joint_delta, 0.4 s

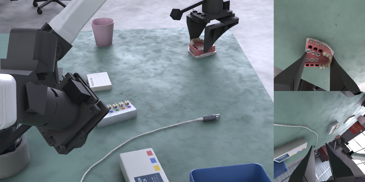R joints 74 -46 156 19 105 45, 142 -60 944, 45 66 -60, -51 74 43, 30. L joints -19 49 57 72 90 4, 475 438 883, 4 2 -100, -39 92 0, 59. Camera 195 -675 1359, 8 87 -48, 99 -11 -3

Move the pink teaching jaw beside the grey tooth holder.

R500524487497500500500 L500492503502500500490
